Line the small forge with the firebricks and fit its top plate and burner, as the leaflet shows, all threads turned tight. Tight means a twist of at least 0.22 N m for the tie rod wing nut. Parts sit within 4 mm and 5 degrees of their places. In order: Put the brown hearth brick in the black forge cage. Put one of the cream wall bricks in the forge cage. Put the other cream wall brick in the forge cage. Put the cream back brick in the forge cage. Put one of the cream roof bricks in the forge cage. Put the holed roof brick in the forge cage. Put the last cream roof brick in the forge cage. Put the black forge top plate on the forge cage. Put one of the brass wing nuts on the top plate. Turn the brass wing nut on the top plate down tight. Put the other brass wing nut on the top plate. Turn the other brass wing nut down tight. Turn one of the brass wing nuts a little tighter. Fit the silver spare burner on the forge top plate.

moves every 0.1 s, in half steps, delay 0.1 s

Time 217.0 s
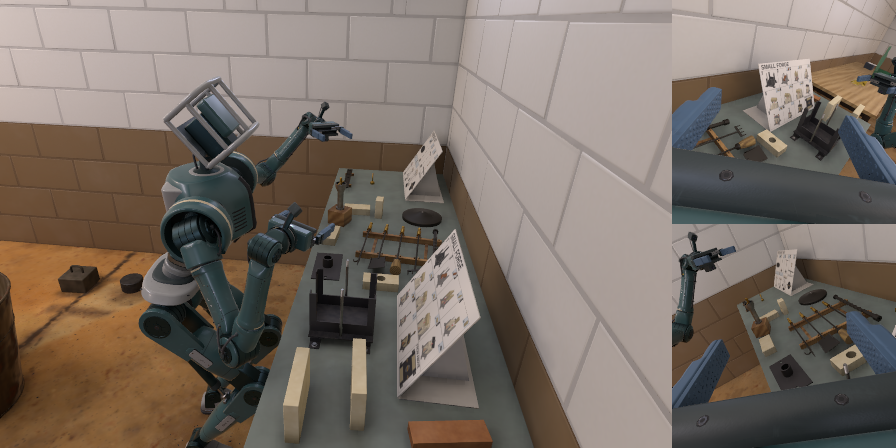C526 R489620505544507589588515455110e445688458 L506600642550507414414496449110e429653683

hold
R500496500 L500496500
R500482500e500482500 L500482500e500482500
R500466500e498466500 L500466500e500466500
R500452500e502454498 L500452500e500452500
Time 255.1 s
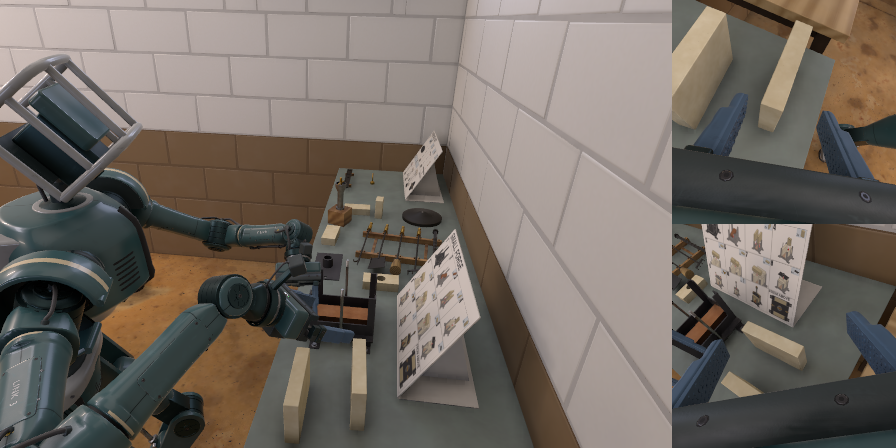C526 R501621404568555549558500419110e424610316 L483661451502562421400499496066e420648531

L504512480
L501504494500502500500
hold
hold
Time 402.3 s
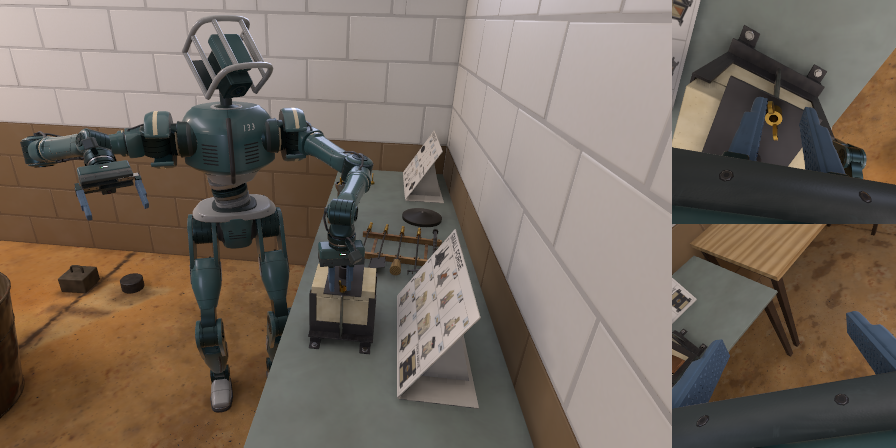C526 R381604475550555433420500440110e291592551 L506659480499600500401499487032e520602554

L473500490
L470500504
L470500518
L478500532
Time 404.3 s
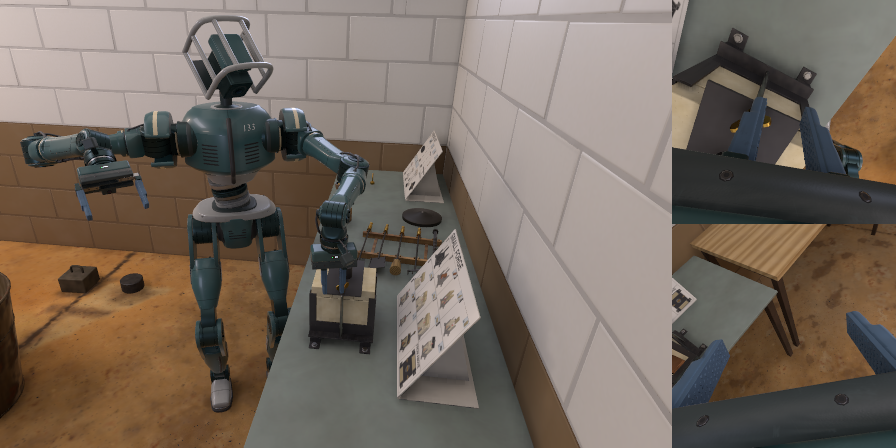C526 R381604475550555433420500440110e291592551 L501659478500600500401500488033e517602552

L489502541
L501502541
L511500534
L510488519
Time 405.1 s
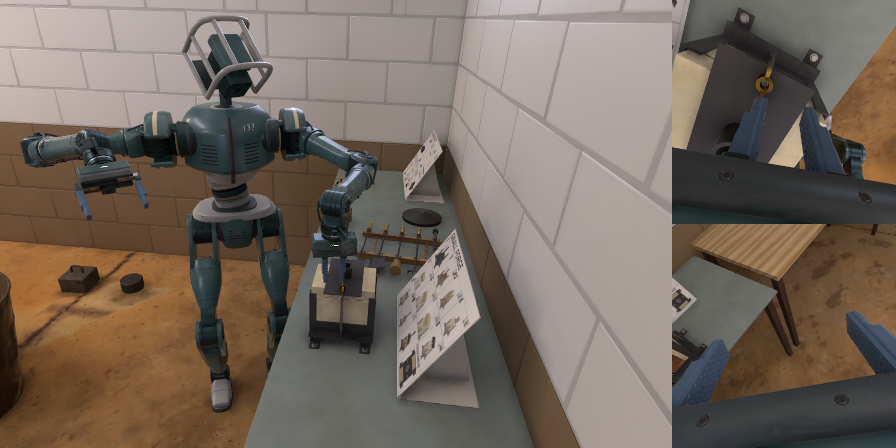C526 R381604475550554433420500440110e290592551 L504655486500600500401499488032e525602558

L524500488
L510498493
hold
L500500500
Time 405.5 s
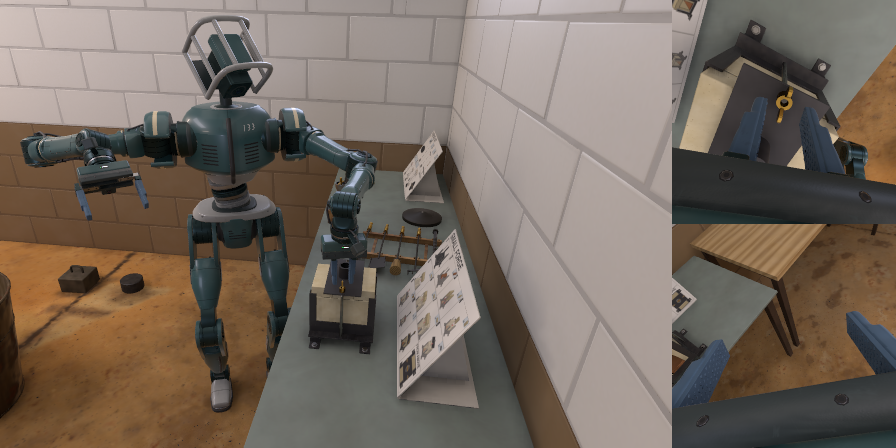C526 R381604475550554433420500440110e290592551 L508655483499600500401499488032e524601557

hold
L500498503497502500500
L496484507486504497500
L491468511472508497500
L484452518459512498500
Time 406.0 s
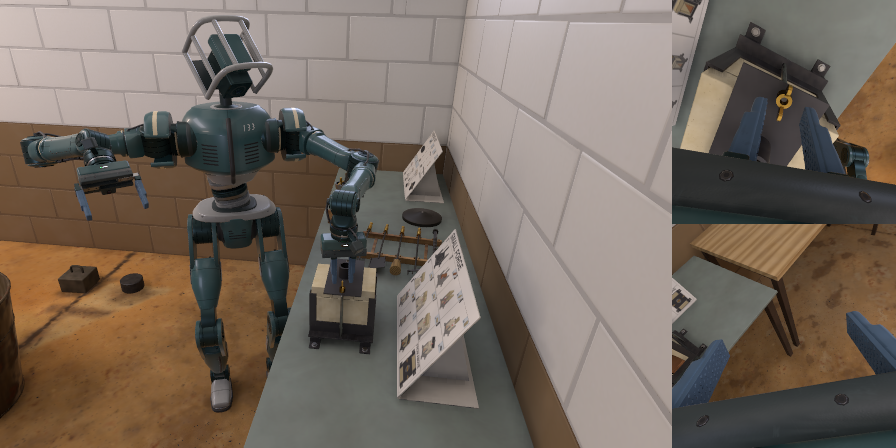C526 R381604475550555433420500440110e290592551 L508654484500600496401500489032e526601559

L481444524451516498505
L478438527448516498500
L477434528448516501513
L476434529448518503500
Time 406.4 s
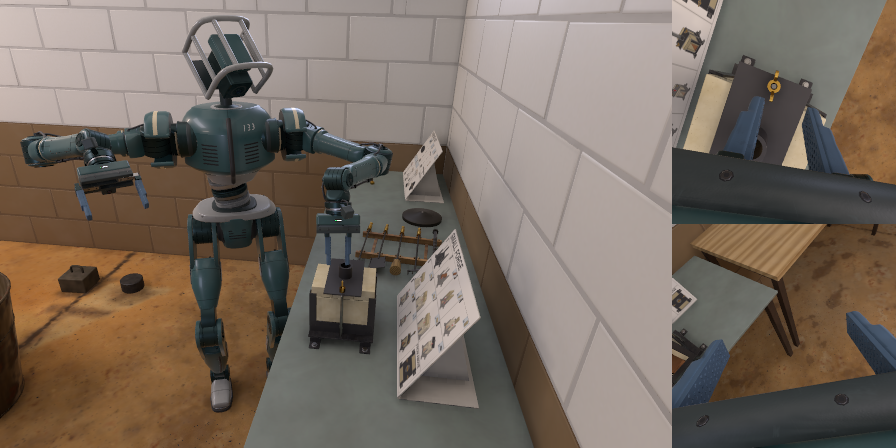C526 R381604475550554433420500440110e290592551 L504642489500593462400500499037e538600576

L476434529448518503500
L476438527453516504500
L478446524459514504500
L486462517470510504500
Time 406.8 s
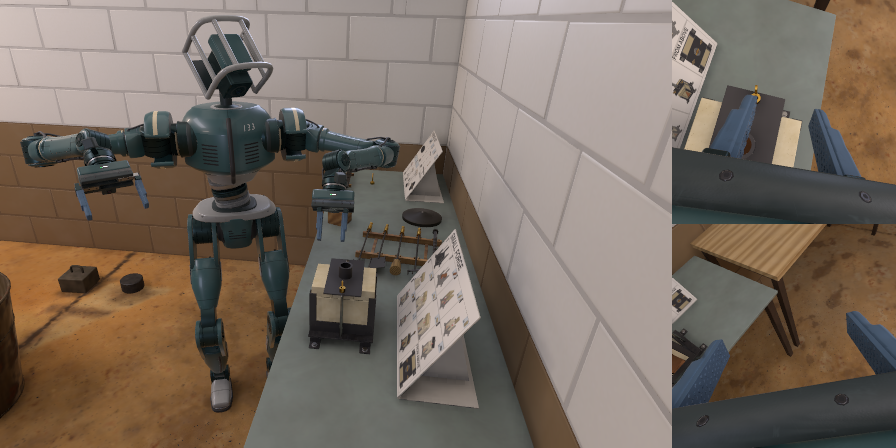C526 R381604475550554433420500440110e290592551 L499628495492572431401500511050e546599594

L491476511480506503500
L496486504490504501500
hold
hold
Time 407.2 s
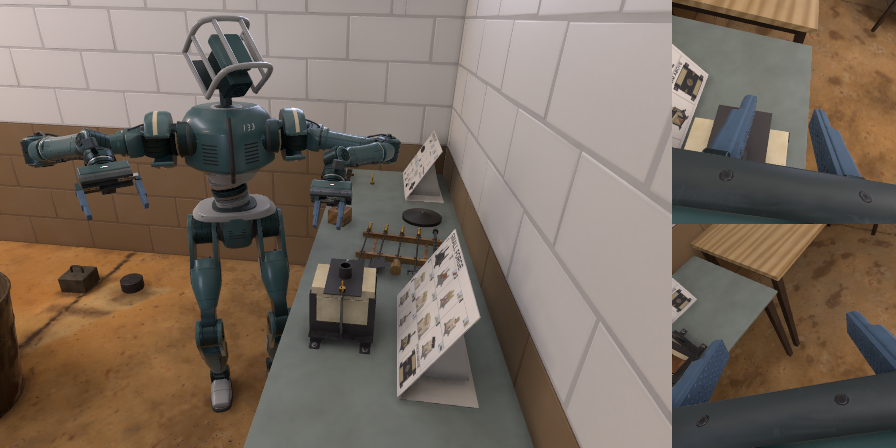C526 R381604475550554433420500440110e290592551 L497622498487560421401501516050e548599601

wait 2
L500502500
R500510500e500510500 L500510500e500506500
R500526500e500526500 L500526500e500522500
R500542500e499538501 L500542500e501536501
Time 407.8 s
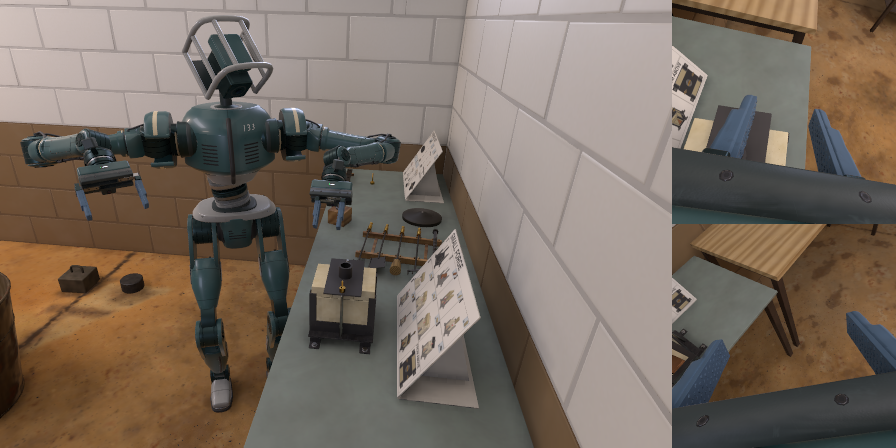C526 R381605475550554433420500440110e290592551 L497623498487560421401500516050e548599601

R500550500e499544501 L500552500e500546503
R500548500e499542501 L500548500e500544503
R500538500e500534500 L500538500e500536500
R500532500e500532500 L500532500e500534500
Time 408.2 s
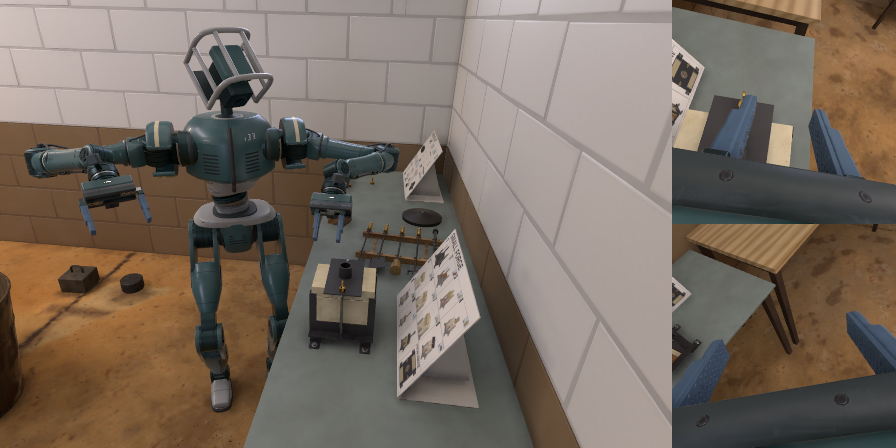C526 R381615475550555433420500440110e290601551 L497633498487560421401500516050e548608602

R500530500e500534500 L500530500e500534500
R500520500e501532496 L500520500e501528499
hold
hold
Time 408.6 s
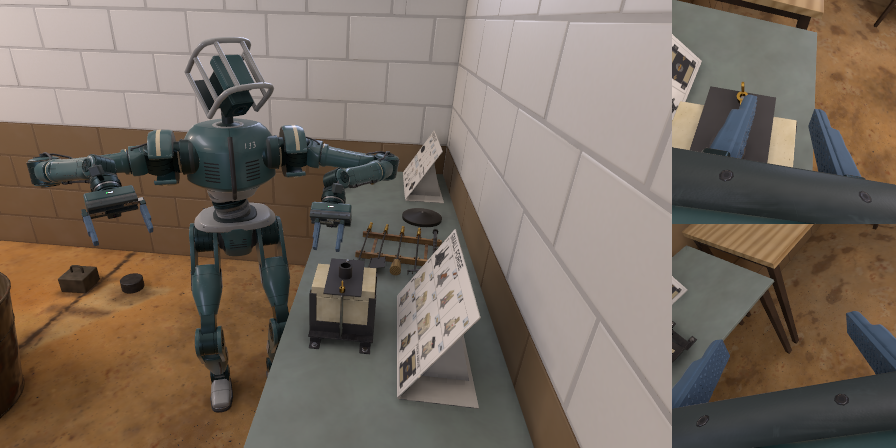C526 R381621475550554433420500440110e290608551 L497639497487560421401500516050e548615602

hold
hold
hold
Le497514497
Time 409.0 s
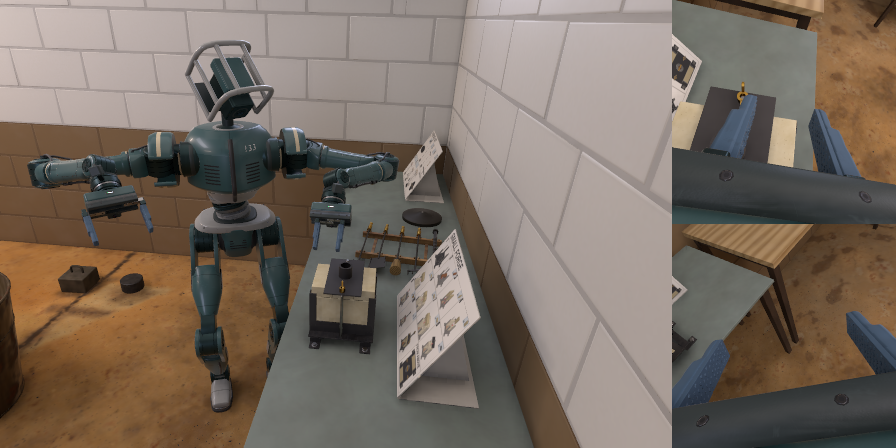C526 R381620475550554433420500440110e291608551 L497639498487560421401500516050e548615601

Le497530500
Le494536497
Le493540496
Le489546491
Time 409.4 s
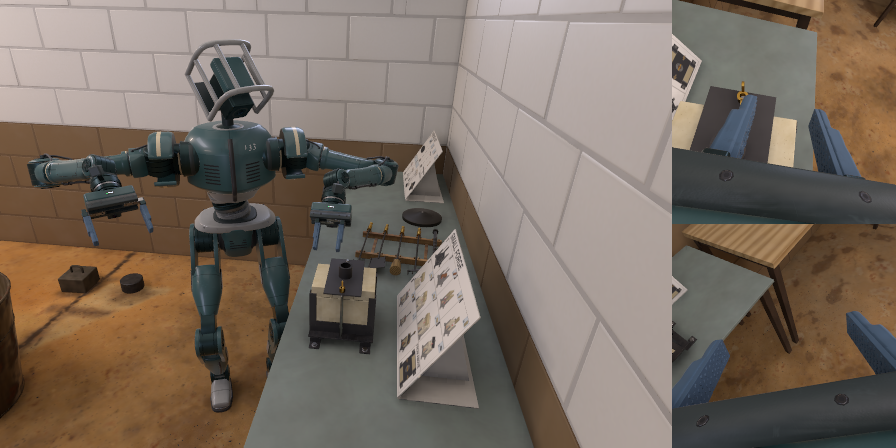C526 R381620475550554433420500440110e290608551 L497639498487560421401500516050e547620601

Le487550493
Le483552491
L497502500e480556488
Le475560485
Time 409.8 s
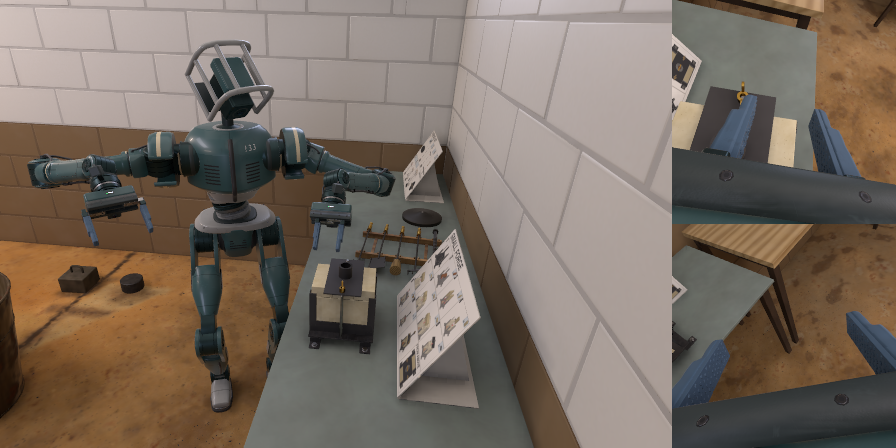C526 R381620475550554433420500440110e291608551 L497638498487560421401500516050e544630600

Le471564484
Le463566482
Le456568478
Le451566475
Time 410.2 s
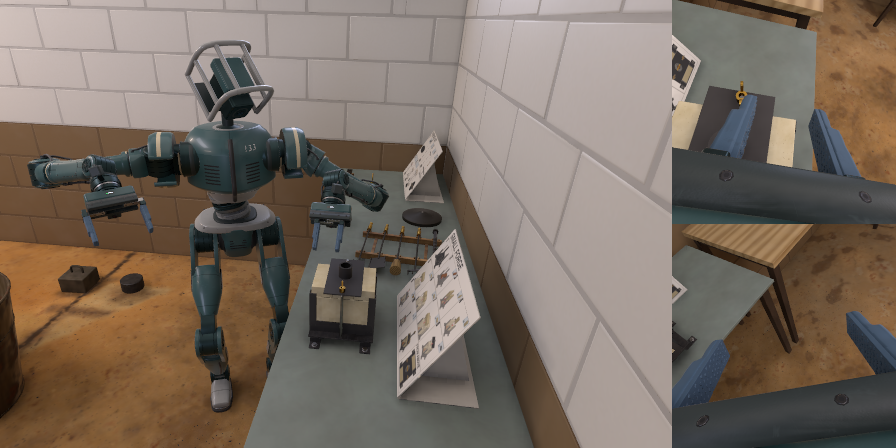C526 R381621475550554433420500440110e291608551 L497639498487560421401500516050e538643596

Le449562474
L500502500
L499502501501500501500e486514494
L500500500
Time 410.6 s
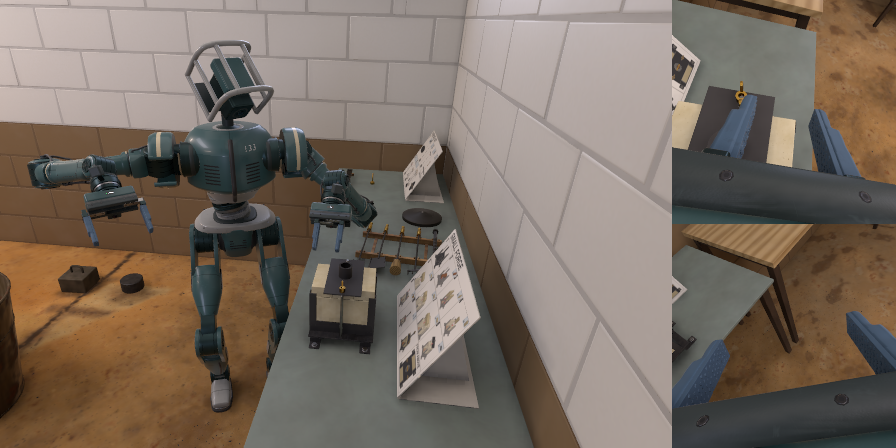C526 R381621475550555433420500440110e291608551 L497639497487560421401500516050e529655592

L499500499500500500500
hold
L508500506501500499500
L536508523507500496500
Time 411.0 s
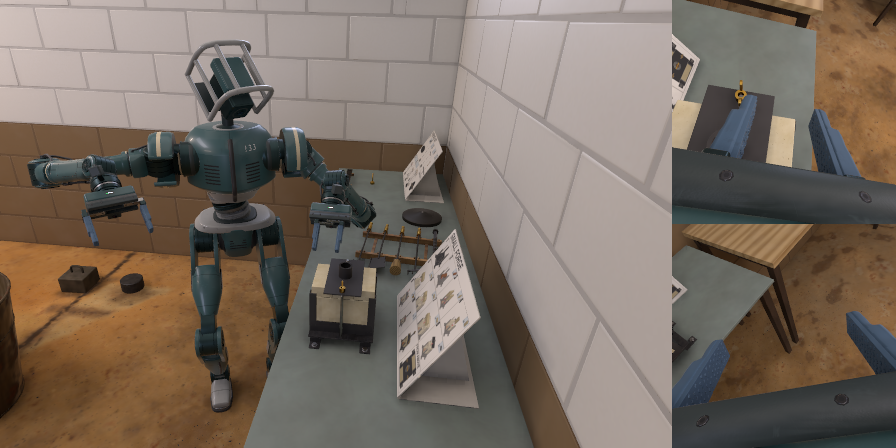C526 R381621475550554433420500440110e291608551 L497639497487560421401500516050e529655592

L566518545514500495500
L592526561520502492500
L605528571523502489500e538466583
L612530575524502488500e531464581
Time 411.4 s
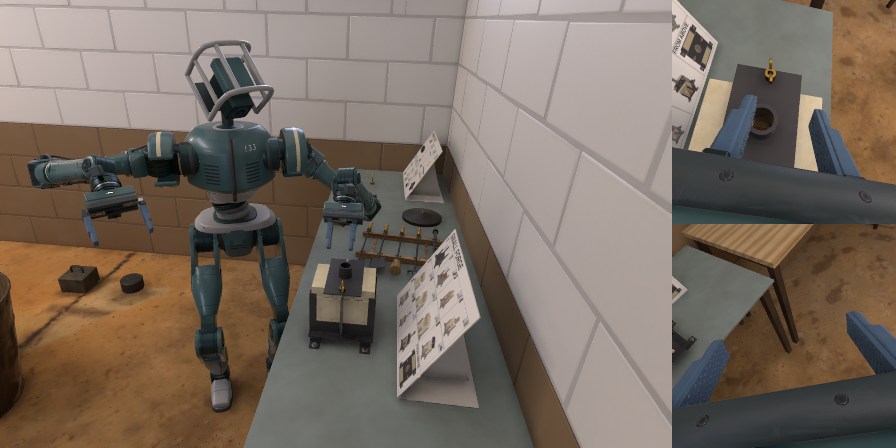C526 R381621475550554433420500440110e290608551 L509642506489567427402503517050e535651602

L612530575526502489500e524466577
L612532575526502489500e517468570
L612536575524502488500e509474561
L612538575524504488500e505480551
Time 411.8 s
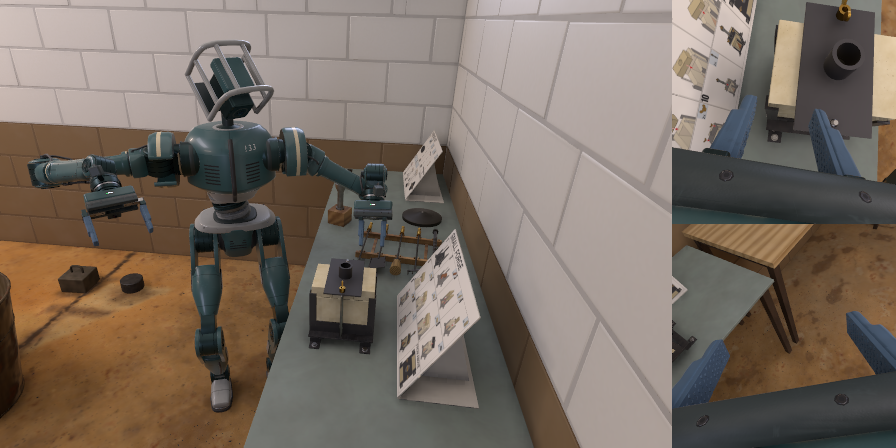C526 R381621475550554433420500440110e290608551 L533648522494580440402508520050e540644618

L612538575524502488500e502484542
L612538575524502488500e501486535
L612538575526502486500e501484527
L613538577524502485500
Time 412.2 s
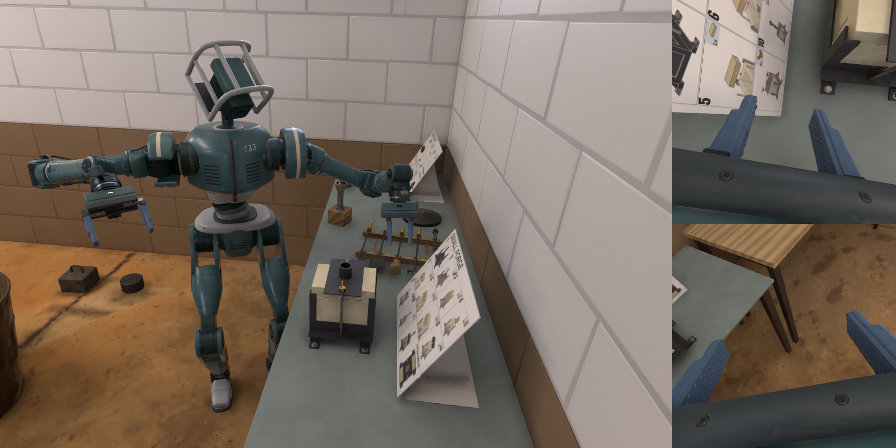C526 R381621475550554433420500440110e290608551 L556656537500589454404513524050e540640628

L613540577524502485500
L612544575524502485500
L611548574524502485500
L608554574524500485500
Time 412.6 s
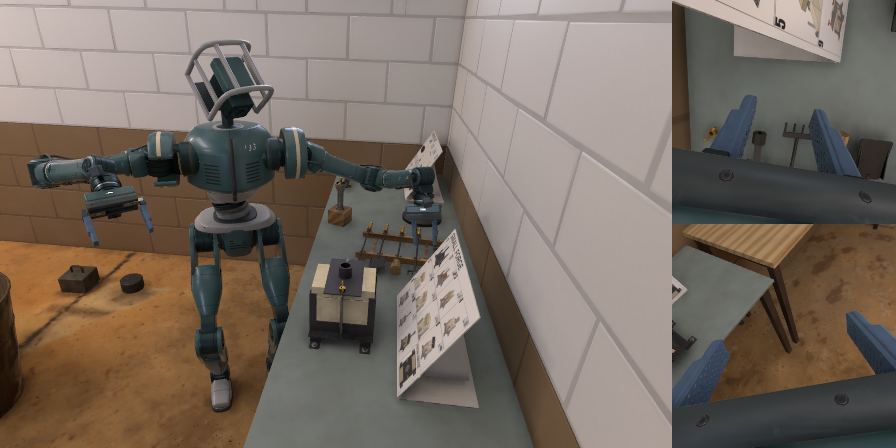C526 R381621475550554433420500440110e290608551 L580664553509595469406518528050e541636632

L604558572524500485500
L592558564521502485500e507488493
L580550554517502486500
L557540539513500490500
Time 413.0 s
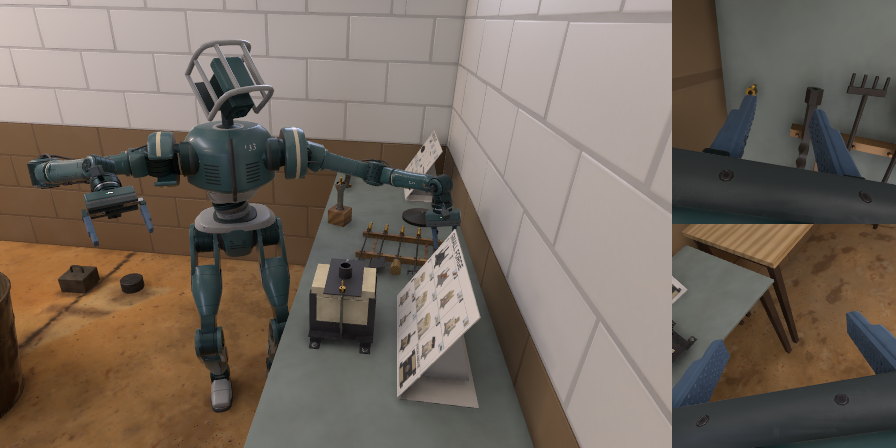C526 R381621475550554433420500440110e290608551 L601675567518597485408522533050e543632632

L535524525509500494500
L517512512504500496500
hold
hold
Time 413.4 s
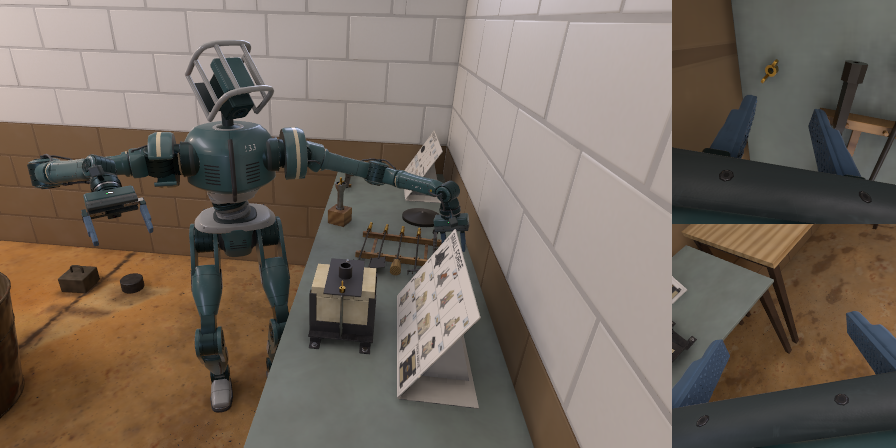C526 R381621475550554433420500440110e291608551 L610681573523597491410524535050e544630630

hold
hold
L499502499
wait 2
L517524489500504500486
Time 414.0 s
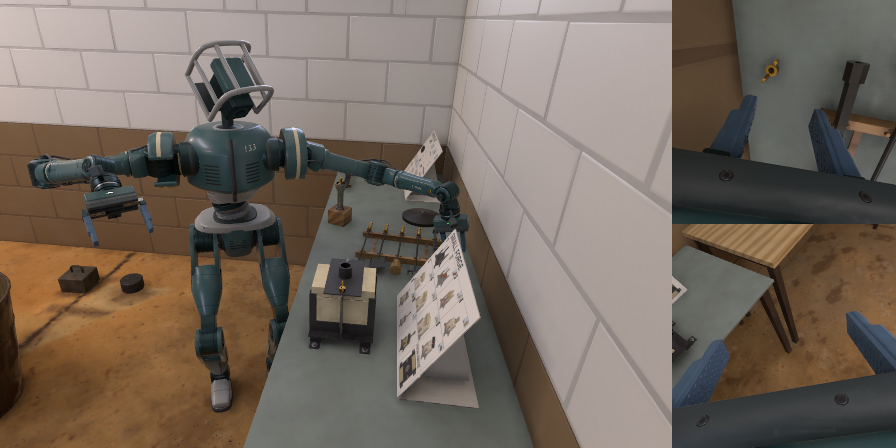C526 R381621475550554433420500440110e291608551 L610681573523597491410525535050e544630630

L533544479500506500475
L537550478500504500500
L529546481500504500483
L519542485500504500500
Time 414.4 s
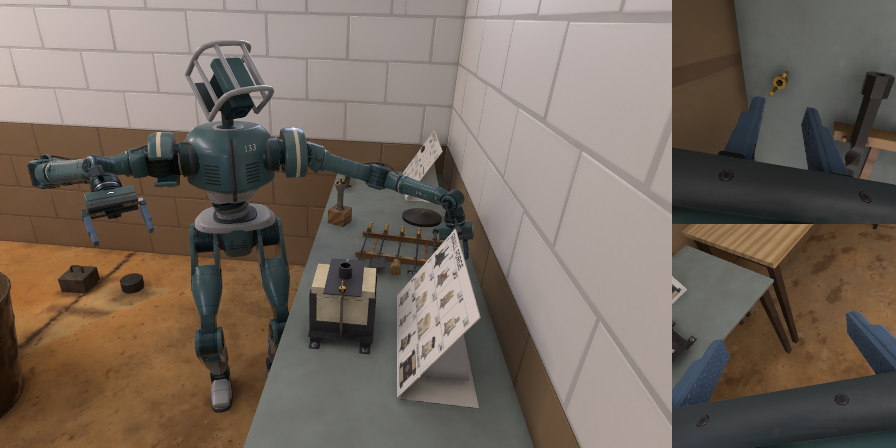C526 R381621475550555433420500440110e291608551 L615688570523597490411524537032e545632622

L513540490
L511542495
L507542496
L506536497
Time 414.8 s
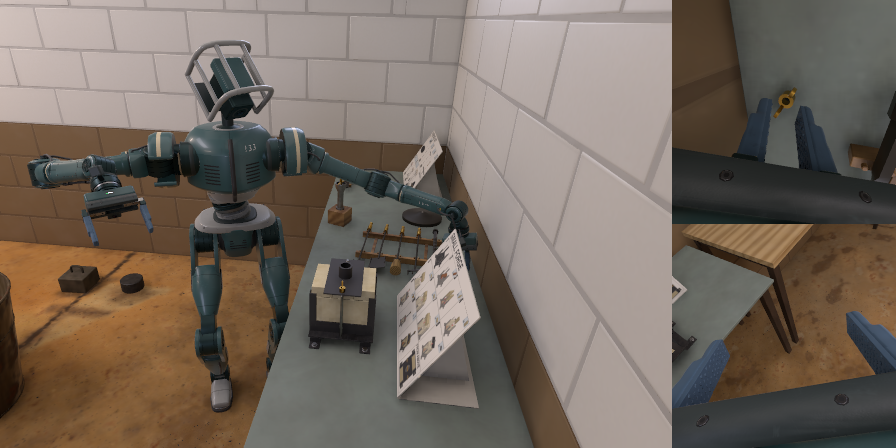C526 R381621475550554433420500440110e291608551 L619697568522597490411524539024e544636613

L504530499
L501518499
hold
hold
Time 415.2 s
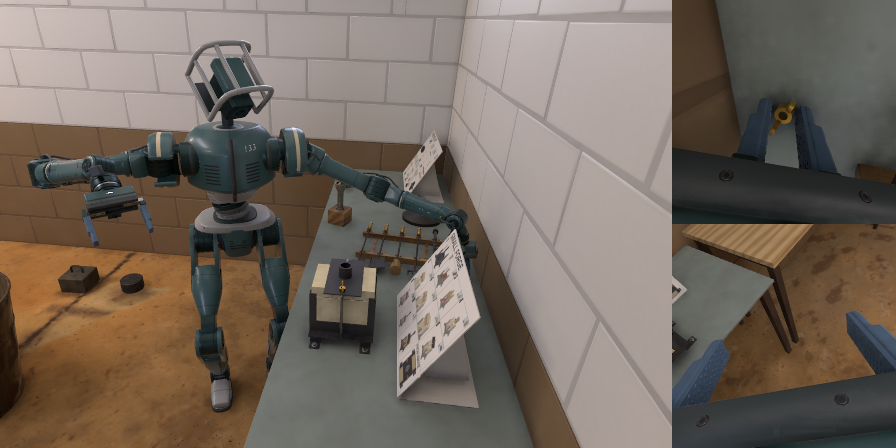C526 R381621475550554433420500440110e291608551 L619704567522597490411525539024e543638609

hold
hold
L501500501
L501498501
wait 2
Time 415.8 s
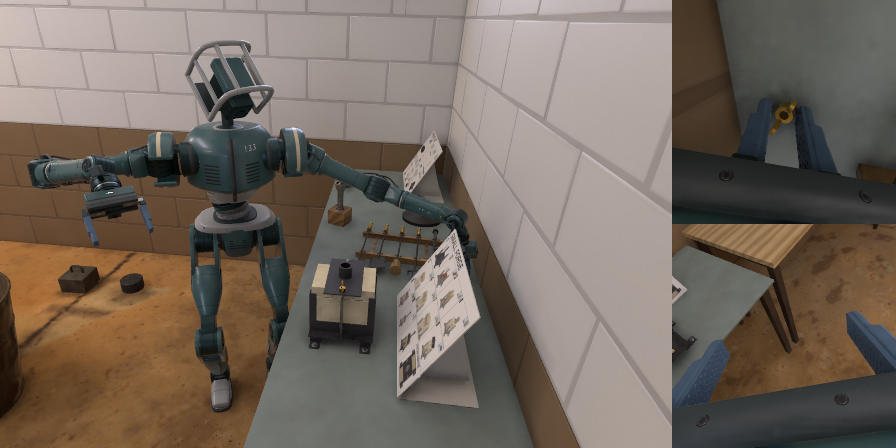C526 R381621475550554433420500440110e291608551 L620703567523597490411525539024e543638609

hold
L501500501
L503500500501500501476
hold
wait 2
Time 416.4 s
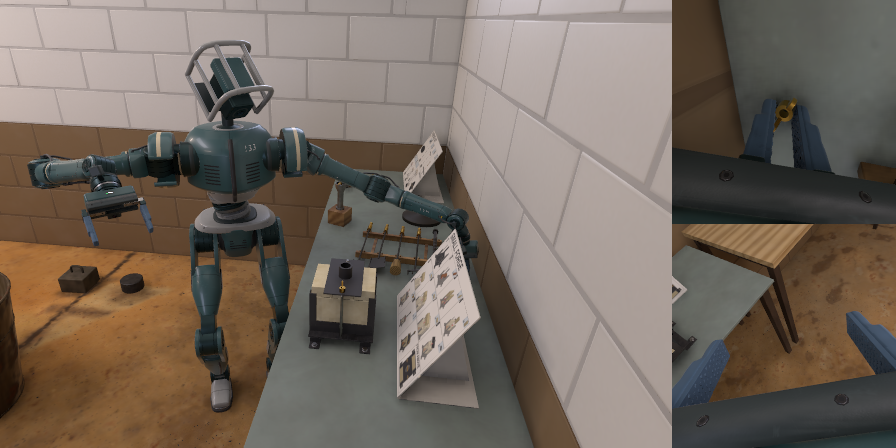C526 R381621475550554433420500440110e291608551 L620703567522597491411524539016e543637608

L500500500
L500488500
L500474500
L501460501
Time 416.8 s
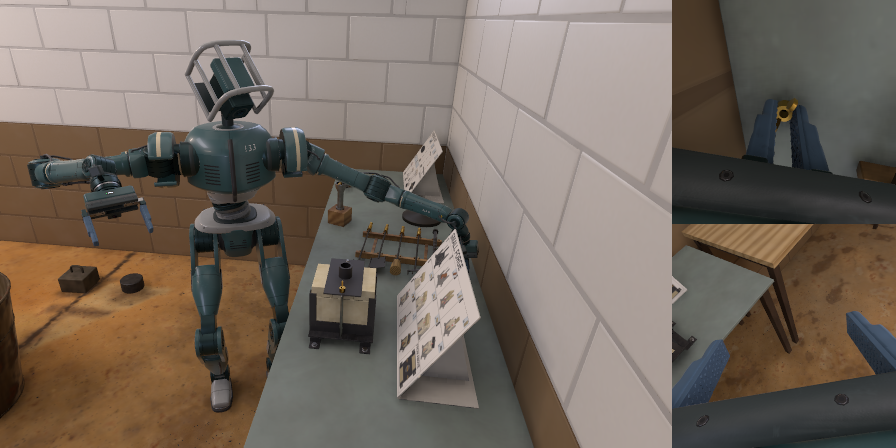C526 R381621475550554433420500440110e291608551 L620702567522597491411524539014e543637608

L501454501
L500460500
L500472500
hold
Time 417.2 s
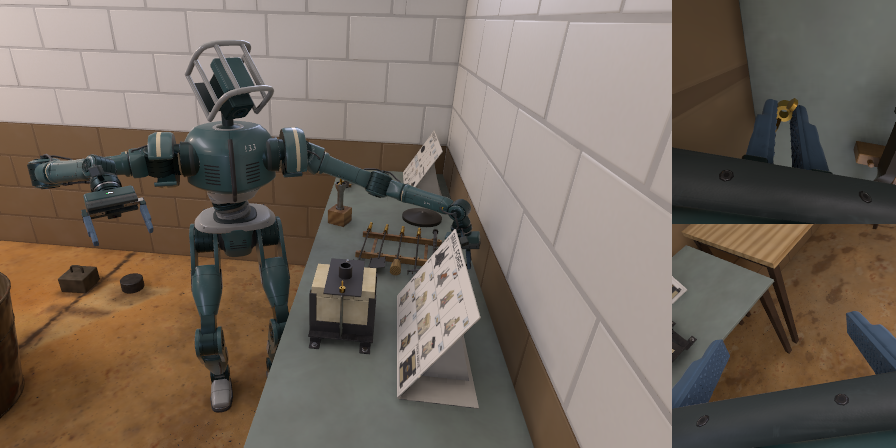C526 R381621475550554433420500440110e291608551 L620694567522597491411524539014e544634612

L500496500
hold
hold
L485504479503498506500
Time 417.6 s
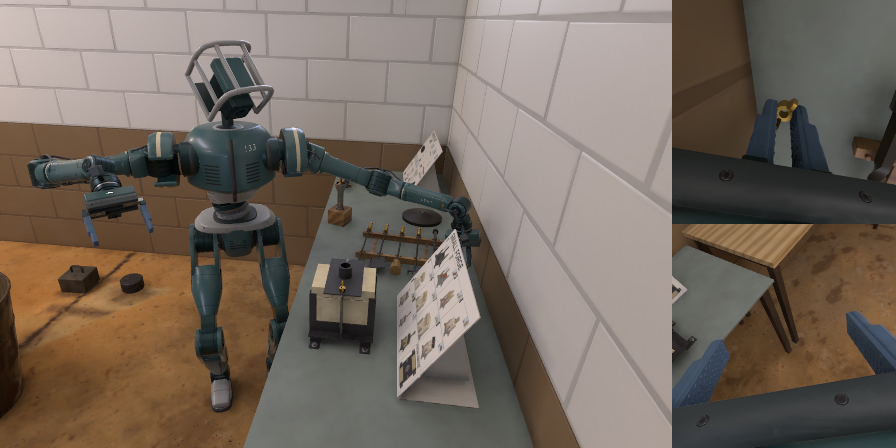C526 R381621475550554433420500440110e291608551 L620692567522597491411524539014e545634612

L468508453504498513500
L459510437505500517500
L457510436508500517500
L454510436508500517500
